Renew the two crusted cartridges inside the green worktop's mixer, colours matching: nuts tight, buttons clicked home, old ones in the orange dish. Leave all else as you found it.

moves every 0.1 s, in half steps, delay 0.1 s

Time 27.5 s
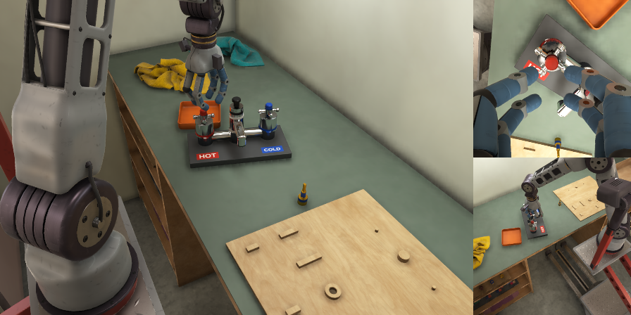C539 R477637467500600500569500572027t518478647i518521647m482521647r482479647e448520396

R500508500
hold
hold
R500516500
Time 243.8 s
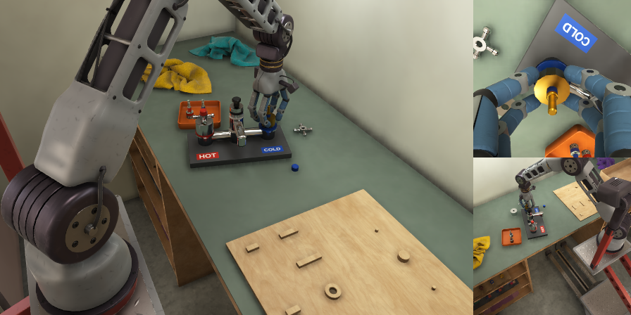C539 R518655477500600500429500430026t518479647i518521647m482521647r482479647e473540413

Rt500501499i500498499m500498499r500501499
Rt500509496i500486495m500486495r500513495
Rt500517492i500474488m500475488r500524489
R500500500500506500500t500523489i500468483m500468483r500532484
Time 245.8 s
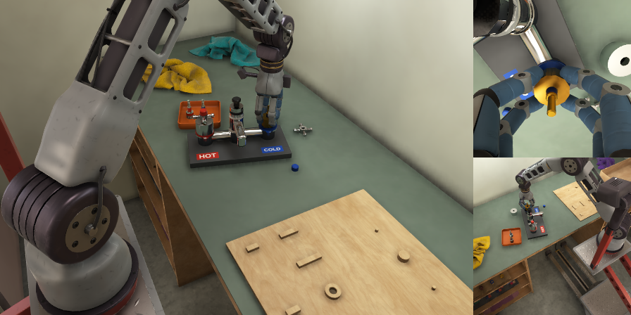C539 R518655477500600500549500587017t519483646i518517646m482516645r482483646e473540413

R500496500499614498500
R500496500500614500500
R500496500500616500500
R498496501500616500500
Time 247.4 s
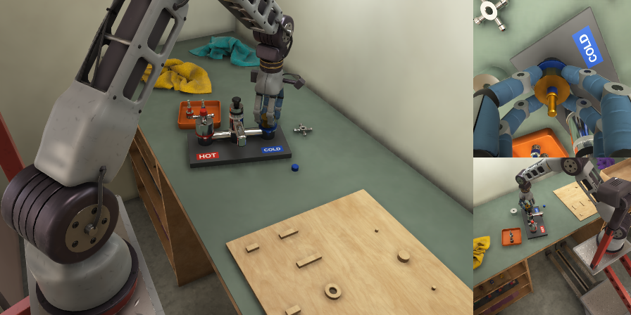C539 R518655477500600500460500408021t519482646i518519646m482519646r482481646e473540413

Rt500500499r500500499
R500500500500496500500t500498500i500502500m500502500r500498500
R500500500500470500500t499494500i500506499m500505500r500494500
R500500500500442500500t499493501i500507500m500507501r500493501
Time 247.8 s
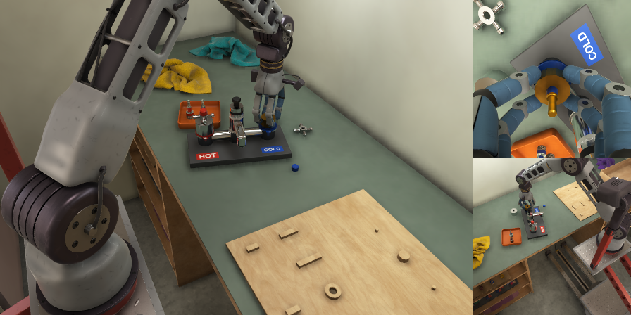C539 R518655477500600500460500408024t519480646i518521646m482520646r482480646e473540413

R500500500500414500500t499495501i500505500r500495501
R500500500500396500500t500499500i500502500m500502500r500498500
R500500500500386500500
R500500500500384500500
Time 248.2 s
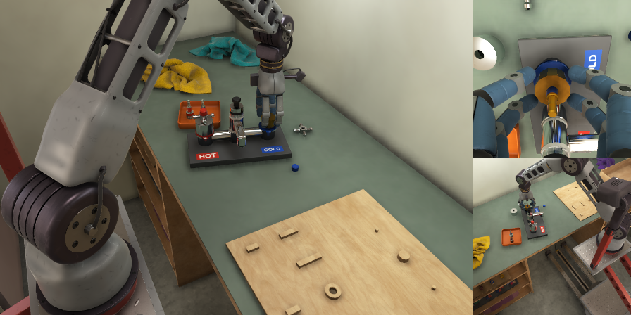C539 R518655477500600500524500403035t518475646i518526646m482526646r482474646e473540413

R500500500501386502500
R500500500499386503500
R500500500500384500500i500500501
R500500500500384500500
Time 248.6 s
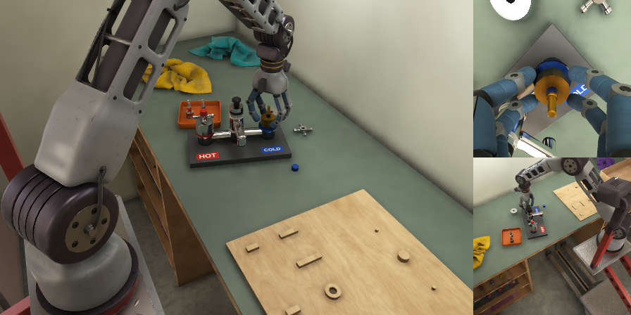C539 R518655477500600500588500453035t519475646i518526646m482525646r482474646e473540413

R500500500500386500500
R500502500501386502500
R500500500501384502500
R500500500500384500500
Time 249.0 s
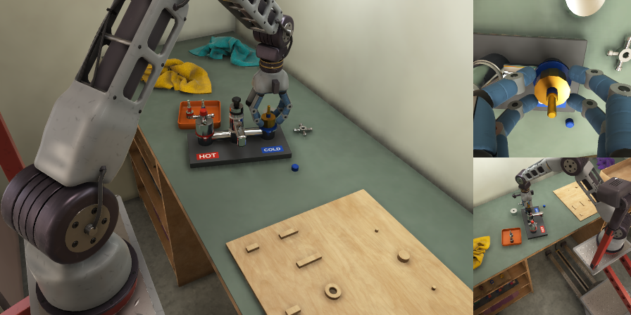C539 R518655477500600500594500533035t519475646i518526647m482525646r482474646e473540413

R500500500500386500500
R500500500501386502500
R500500500501384502500
R500500500500384500500
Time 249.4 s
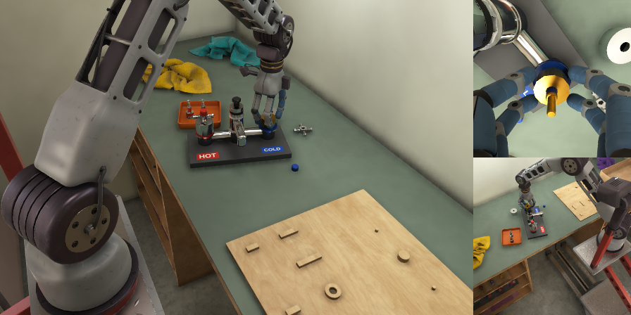C539 R518655477500600500539500592035t519475646i518526647m482525646r482474646e473540413

R500500500500386500500
R500500500500386500500
R500500500500384500500
R500500500500384500500
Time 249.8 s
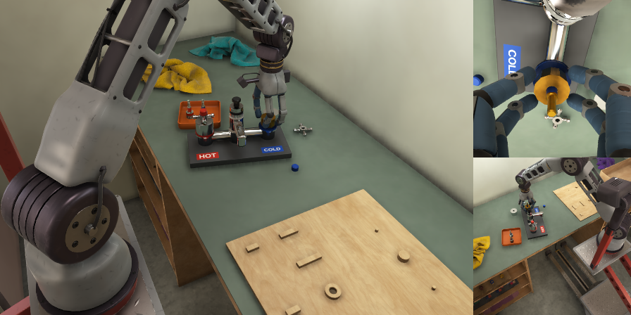C539 R518655477500600500448500586035t519475646i518526647m482525646r482474646e473540413

R500500500501386502500
R500500500501386502500
R500500500500384500500
R500500500500384500500
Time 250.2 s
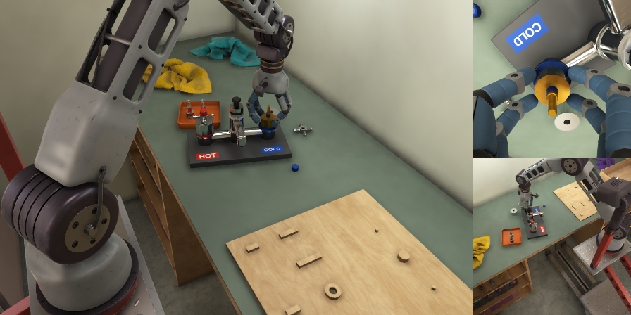C539 R518655477500600500404500529035t519475646i518526647m482525646r482474646e473540413

R500500500500386500500
R500500500500388500500i500497500m500499501r500501501
R498500501500402500500t500504501i500494500m500496501r500504501
R500500500500422500500m500496500
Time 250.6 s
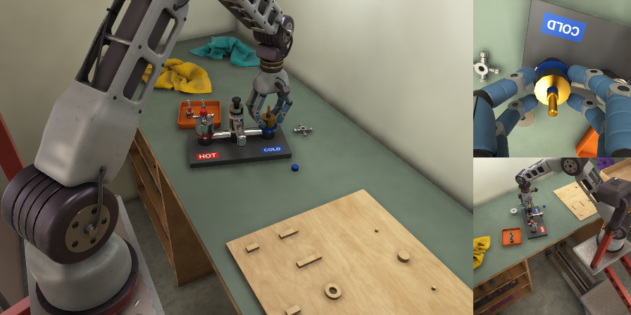C539 R518655477500600500413500450033t519475646i518525647m482525647r482475647e473540413

R500500500500456500500t500504501i500494500m500494500r500506500
R500500500500484500500t500506500i500494500m500494500r500506500
Rt500506500i500499500m500495500r500506500
Rt500501499i500499499m500499499r500503499
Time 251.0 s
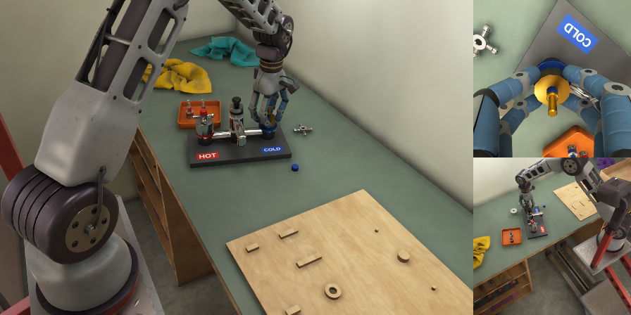C539 R518655477500600500430500429023t519480647i518520648m482520647r482480647e473540413

R500500500t500509496i500485494m500487495r500513495
Rt500517492i500473488m500476489r500523489
R500498500500506500500m500476490r500523490
R500498500500530500500
R500498500500558500500i500476490m500479491
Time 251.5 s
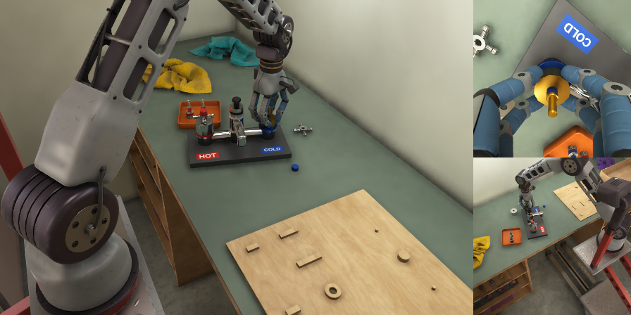C539 R518655477500600500429500430018t519483646i518518646m482517646r482483646e473540413

R500498500500586500500t499515494
R500498500500604500500
R500498500500612500500
R500498500499614498500t499516493i500475489m500478490r500524489
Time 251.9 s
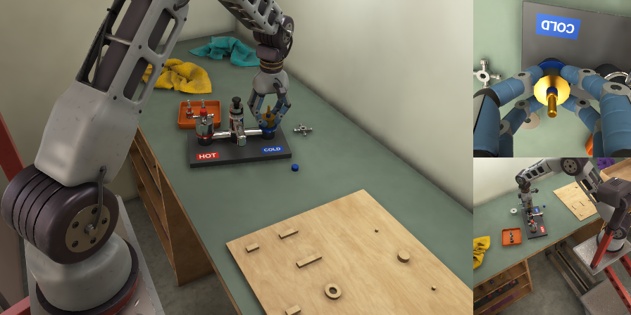C539 R518655477500600500402500479018t519483646i518517646m482517646r482483646e473540413

R500498500499616498500t499518492i500472487m500475488r500527487
R500496500500616500500t499521491i500469485m500472486r500530485
R500496500500616500500t499522490i500468484m500471485r500531484
R500496500500616500500
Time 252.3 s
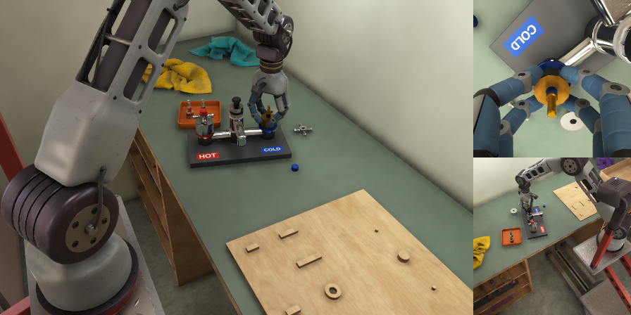C539 R518655477500600500425500566017t519484646i518517646m482516646r482483646e473540413

R500496500499616498500t499521490
R500496500499614498500
R500496500500614500500
R500496500500616500500
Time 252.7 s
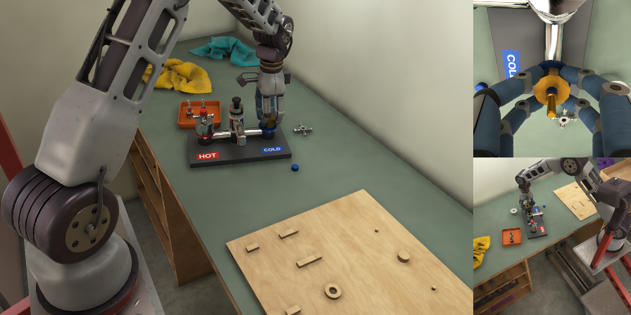C539 R518656477500600500499500600017t519484646i518517646m482516646r482483646e473540413

R500496500500616500500
R500496500499616498500
R498496501499616498500
R498496501499614498500
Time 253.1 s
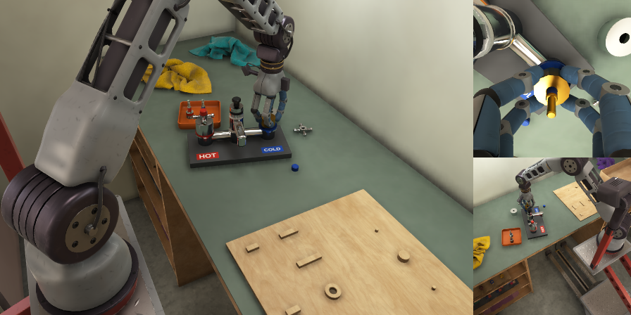C539 R518656477500600500574500568017t519484646i518517646m482516646r482483646e473540413

R498496501500614500500
R500496500500616500500
R500496500500616500500
R500496500499616498500
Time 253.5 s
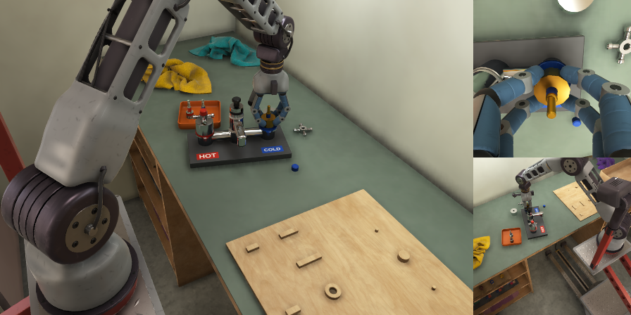C539 R518656477500600500600500491017t519484646i518517646m482516646r482483646e473540413

R498496501499614498500
R498496501500614500500
R500496500500616500500
R500496500500616500500
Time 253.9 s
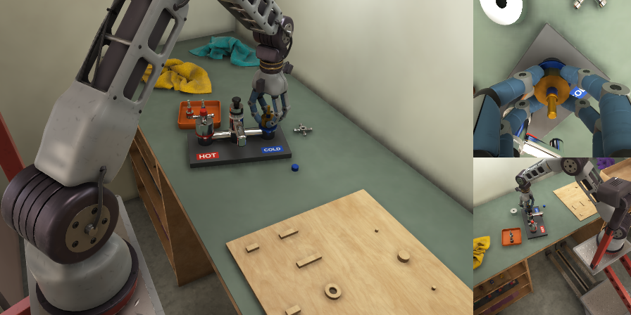C539 R518656477500600500569500427017t519484646i518517646m482516646r482483646e473540413

R501496502499616498500
R501496502500612500500t499516493i501475489m501477490r501524489
R500494500500598500500t500505498i500491497m500492497r500509497
R500496500500578500500t500499500i500499500m500499500r500499500
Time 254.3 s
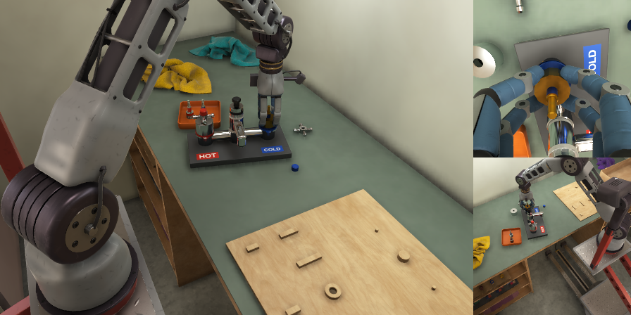C539 R518656477500600500493500400017t519484646i518517646m482517646r482483646e473540413

R500498500500544500500i500500499m500500499
R500498500500516500500i500500499m500500499
R500500500t500500499i500500499m500500499r500500499
R500500500498496501500t500498500i500502500m500502500r500498500
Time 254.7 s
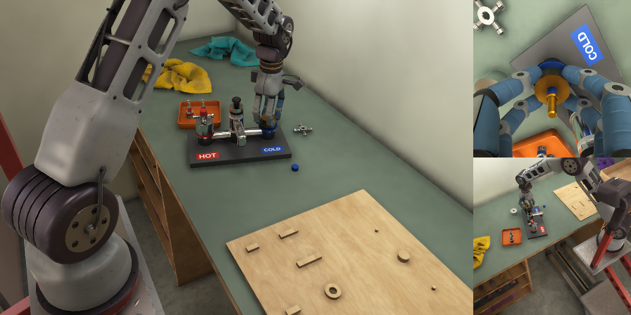C539 R518655477500600500458500409022t520482646i518519647m482519646r482481647e473540413

R500500500498472501500t499493500i500506500m500506500r500494500
R500500500500442500500t499492500i500507500m500507500r500493500
R500500500500412500500t499495500i500505500r500495500
R500500500501394502500i500501500m500502500r500498500
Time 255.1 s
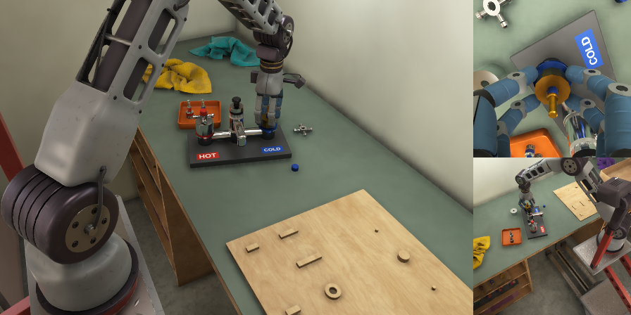C539 R518655477500600500477500403032t519476646i518524647m482524646r482476646e473540413

R500500500501388502500
R500500500500386500500
R500500500500384500500
R500500500501384502500
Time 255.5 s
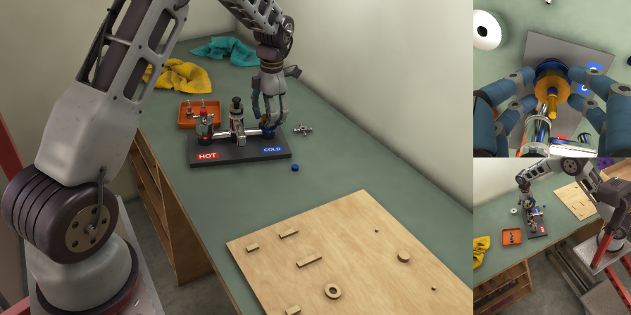C539 R518655477500600500553500415035t519474646i518526647m482526646r482474646e473540413

R500500500501386502500
R500500500500386500500
R500500500500384500500
R500500500501384502500
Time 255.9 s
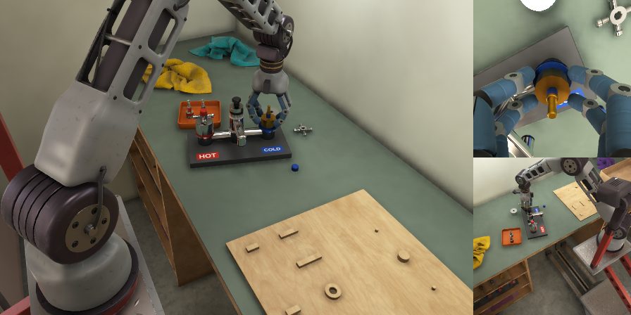C539 R518655477500600500598500482035t519474646i518526647m482526646r482474646e473540413

R500500500501386502500
R500500500500386500500
R500500500500384500500
R500500500501384502500
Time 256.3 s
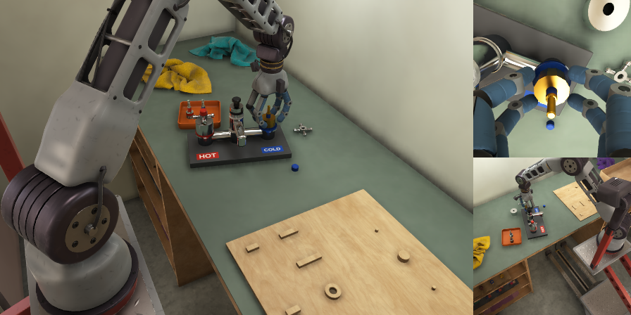C539 R518655477500600500579500561035t519474646i518525647m482526646r482474646e473540413

R500500500501386502500
R500500500500386500500
R500500500500384500500
R500500500500384500500
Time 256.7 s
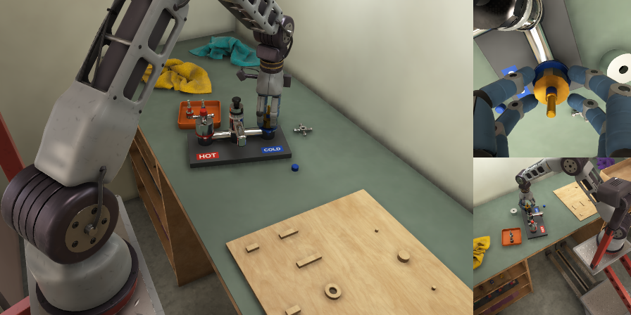C539 R518655477500600500508500600035t519474646i518525647m482526646r482474646e473540413

R500500500500386500500
R500500500500386500500
R500500500501386502500
R500500500501384502500
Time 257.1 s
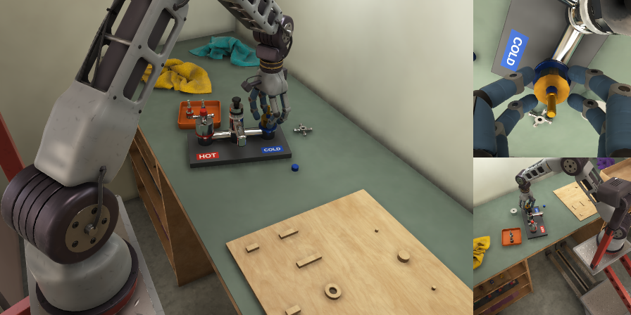C539 R518655477500600500432500573035t519474646i518525647m482526646r482474646e473540413

R500500500500384500500
R500500500500384500500
R500500500500386500500
R500500500500388500500i500498500r500501500
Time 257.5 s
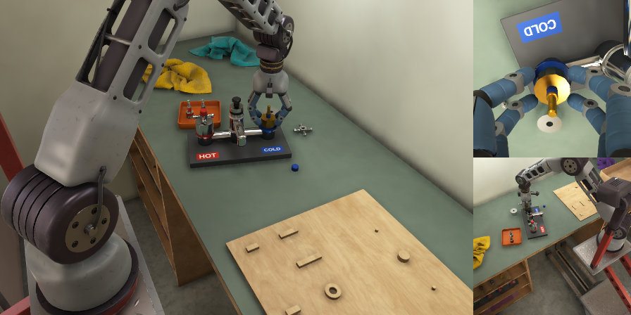C539 R518655477500600500400500498035t519474646i518525647m482526646r482474646e473540413

R499500498500402500500t500504500i500495500m500496500r500505500
R500500500500424500500
R500500500500456500500i500495500r500505500
Rt500504500i500495500m500496500r500505500
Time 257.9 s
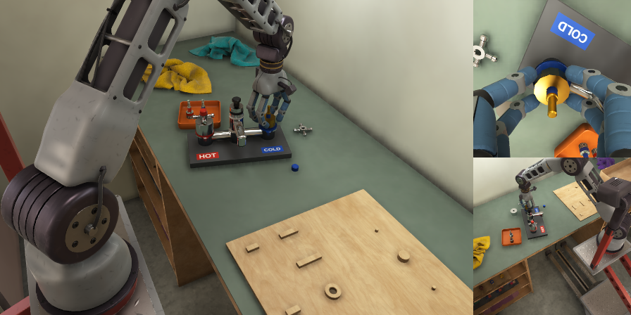C539 R518655477500600500425500434029t519477646i518522647m482524646r482478646e473540413

Ri500495500m500496501r500505500
R500500500500500500500t500504501i500500499r500500501
Rt500499501i500501500m500496501r500499500
Rt500504498i500491497m500493497r500509497
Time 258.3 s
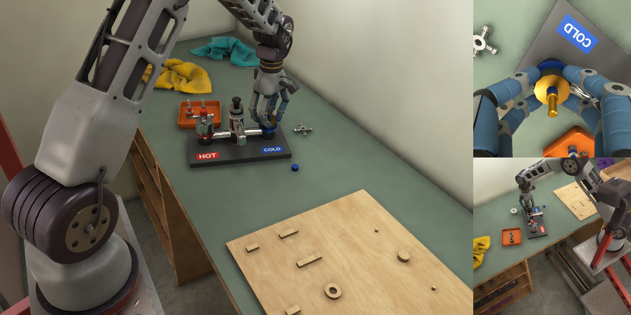C539 R518655477500600500430500429024t519480647i518520647m482520647r482480647e473540413

R500500500500504500500t500513495i500478492m500481492r500522491
R500500500500522500500t500516493i500475489m500478490r500525489
R500500500500546500500i500477490m500480491
R500500500500576500500
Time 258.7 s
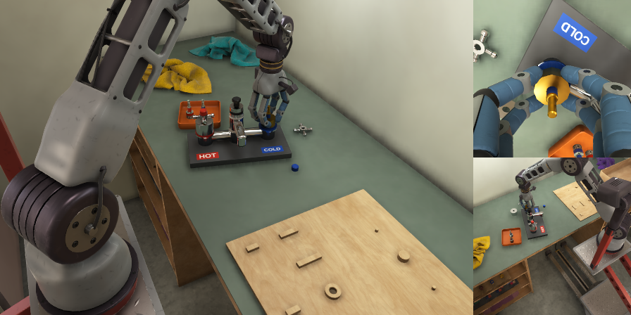C539 R518656477500600500423500437018t519483646i518517646m482517646r482483646e473540413

R500498500500600500500
R500498500500610500500
R500498500500612500500i500476490m500479491r500524490
R500498500499612498500t499516493i500473487m500476489r500527487
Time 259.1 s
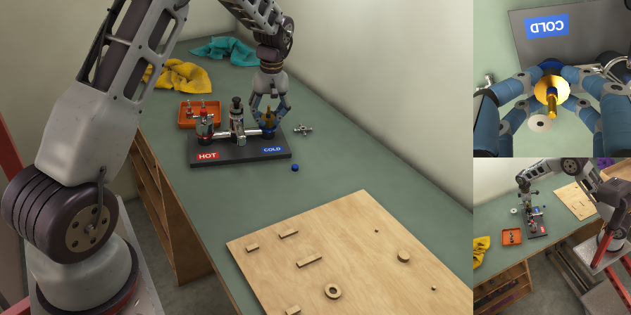C539 R518656477500600500400500502018t519483645i518517646m482517646r482483646e473540413

R500498500499612498500t499518492i500470485m500473487r500530485
R500498500500610500500t499519491i500469484m500472486r500531484
R500498500500610500500
R500498500500612500500i500470485
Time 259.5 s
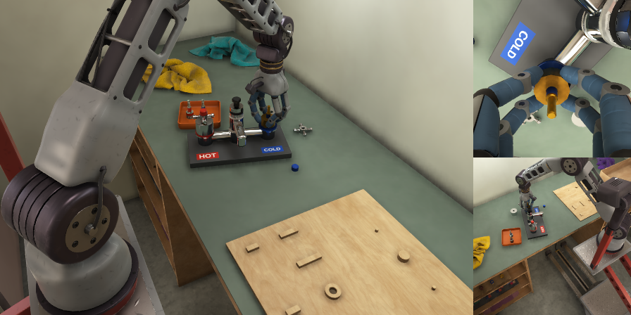C539 R518656477500600500432500574017t519483645i518517646m482516645r482483646e473540413

R500498500499612498500
R500498500500612500500
R500498500500612500500
R500498500500612500500
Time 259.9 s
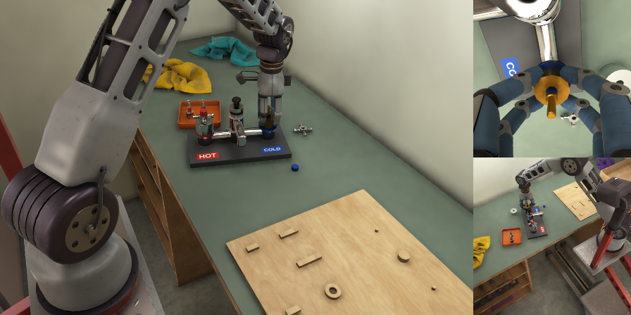C539 R518656477500600500507500600017t519483645i518517646m482516645r482483646e473540413

R500498500499612498500
R500498500499612498500
R500498500500612500500
R498498501500612500500
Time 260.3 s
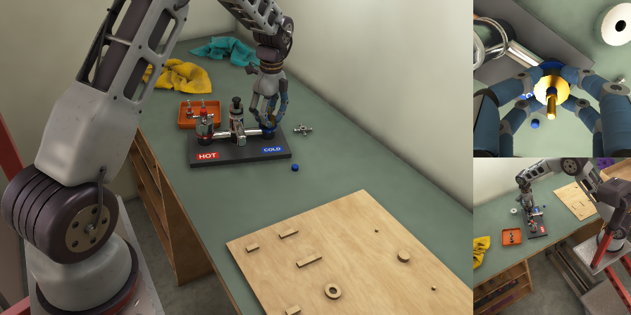C539 R518656477500600500577500564017t519483645i518517646m482516645r482483646e473540413

R498496501500612500500t499513495i501478491m501481492r501523490
R498496501500612500500t499512495i501479491r501522490
R500498500500612500500t499514494i501475489m501478490r501526488
R500498500499612498500t499517493i501472487m501475488r501528486
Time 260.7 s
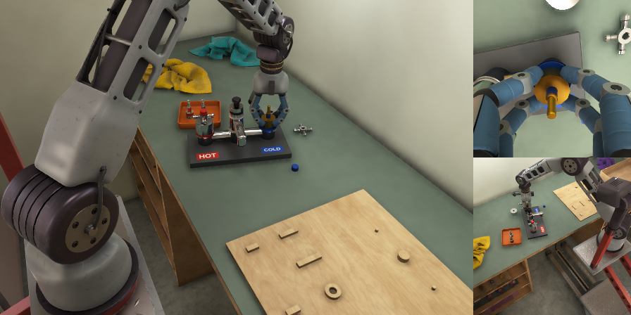C539 R518656477500600500598500478018t519483645i518517646m482517646r482483646e473540413

R500498500499608498500t499519491i501470485m501472486r501531484
R498496501500590500500i501470485
R498496501500566500500i501470485r501530484
R500496500500538500500i501470485m501472485r501530484
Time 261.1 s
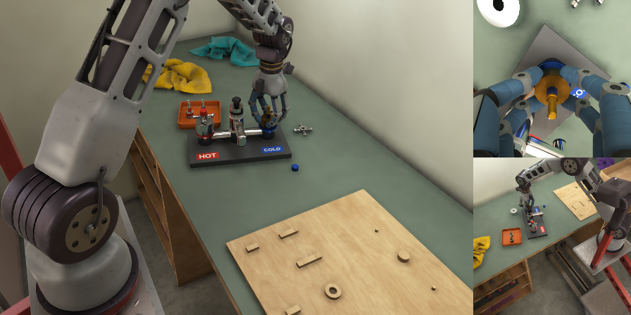C539 R518656477500600500566500425017t519483645i518516646m482517646r482484646e473540413

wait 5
R500494500
R500492500
hold
hold
R501492502500502500500t500512495i500481492m500482492r500519492
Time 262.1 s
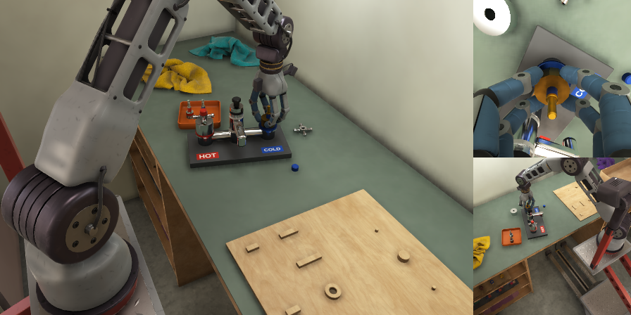C539 R518656477500600500562500422017t519483645i518516646m482517646r482484646e473540413

R501492502500498500500t500502499i500497499m500497499r500503499
Rt500499500i500501500m500501500r500499500
R500494500
Rt500499500
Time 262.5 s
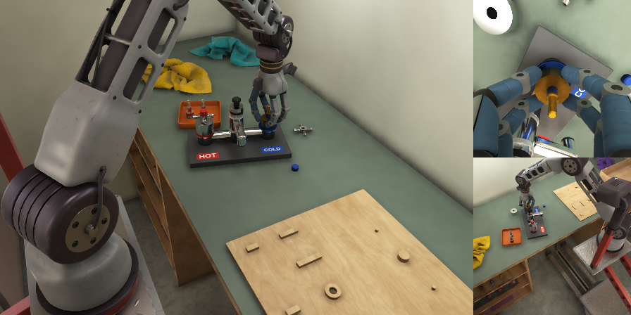C539 R518655477500600500564500423021t519481646i518519647m482519646r482481647e473540413

R500498500i500500499m500499499r500500499
Rt500496500i500503499m500502499r500498499
Rt499492500i500508499m500507499r500492499
Ri500509500m500508500r500491500
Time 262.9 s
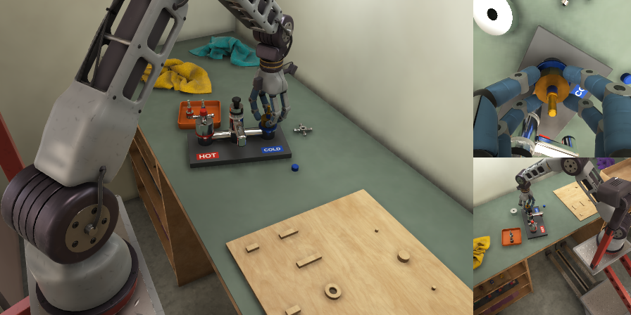C539 R518655477500600500563500423026t519479646i518521646m482521646r482479646e473540413

R500490500t500497501i500504501m500504501r500495501
R500472500t500497501i500504501m500504501r500496501
R500446500t500494500i500505500m500505500r500495500
R500422500t500495500m500505500r500496500
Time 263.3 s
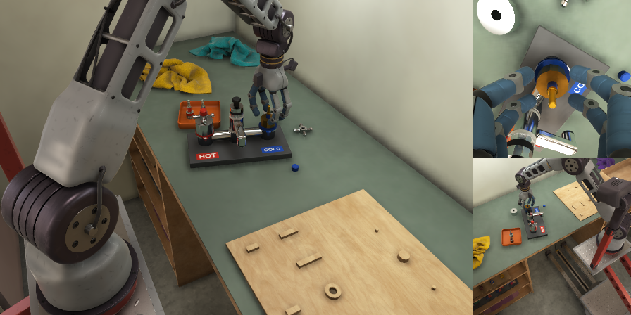C539 R518651477500600500563500422040t518472647i518528647m482528646r482472647e473539412

R501422506500494500500i500503500
R502446518498482501500
R505480530498470501500
R506506536500464500500
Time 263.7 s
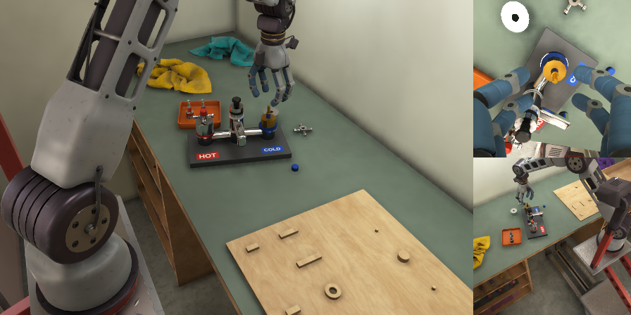C539 R519637480500600500570500428048t518468646i518532646m482532646r482468647e470535409

R506520536501462502500
R507524538501460502500
R507526538500460500500
R505526539500460500500
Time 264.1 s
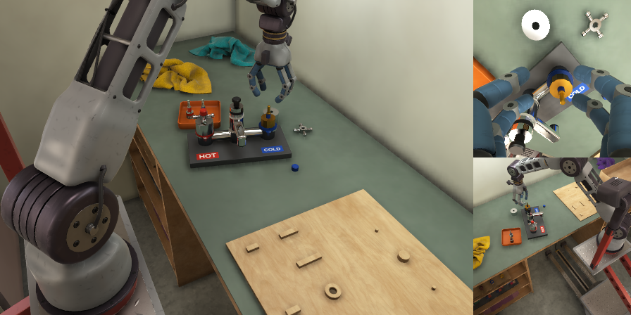C539 R520641487500600500587500451048t518468646i518532647m482532646r482468647e472540414

R504524537500462500500
R507524538500462500500
R507526538502462499500
R506532536502460499500
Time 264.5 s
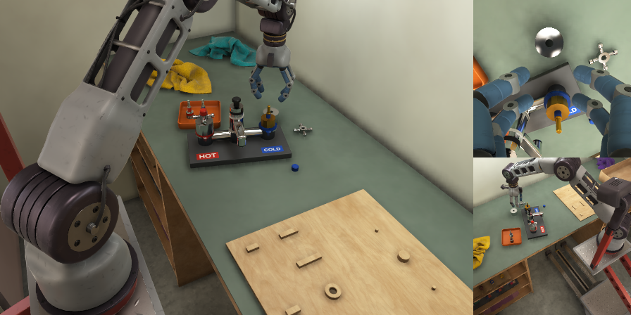C539 R521646496500600499597500477048t518468646i518532647m482532646r482468647e474548421

R505540535500462500500
R505556535500466500500
R504560526501474502500
R502550515501486502500
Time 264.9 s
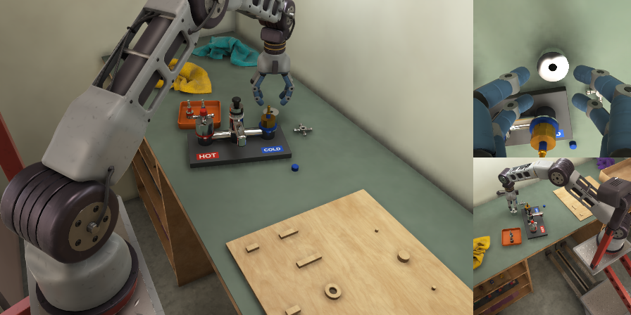C539 R522656503500600500600500503048t518468646i518532647m482532646r482468647e476558427

R501532506502494499500
hold
hold
hold
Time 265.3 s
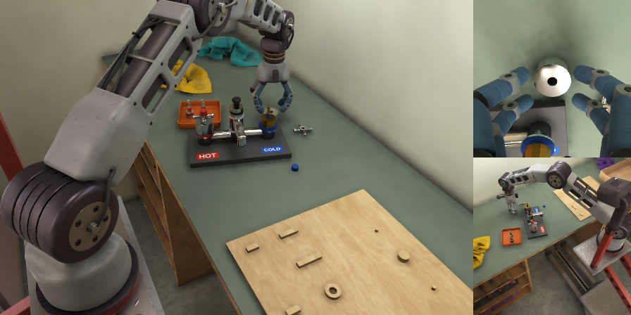C539 R522662504500600500600500508048t518468646i518532647m482532646r482468647e478562430

hold
hold
R500502500
R500504500
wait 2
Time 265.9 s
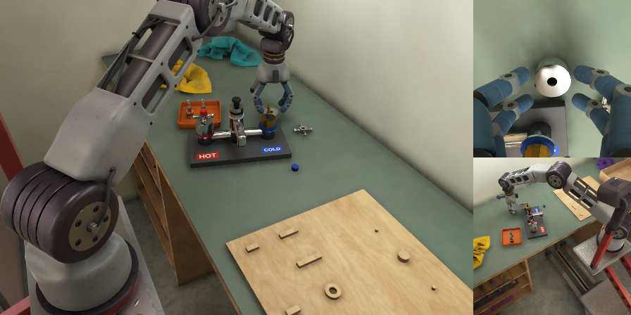C539 R523662504500600500600500508048t518468646i518532647m482532646r482468647e478562430

hold
R502510499
R501522497
R501530497
R500530500t500502500i500498500m500499500r500502500
